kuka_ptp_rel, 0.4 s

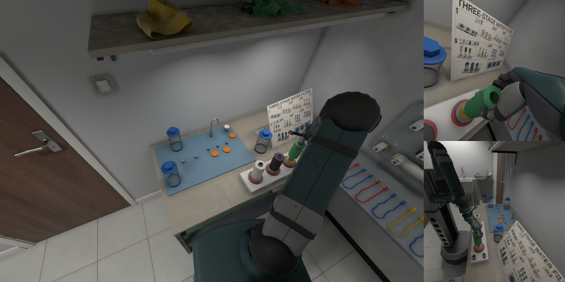R joints 45 39 103 1 0, 501 -415 200, 0 0 -100, 71 -70 0, 46, tips 16 14 124, 24 75 125, 6 75 125. Torso joints 704. Base. Head -10 49. Camera 17 159 893, 65 -11 -75, -17 -98 0

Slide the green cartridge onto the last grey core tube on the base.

PTP_REL {A1 -0.01, A2 5.05, A3 -0.73, A4 -4.35, A5 0.01}
GRIP(31.3)
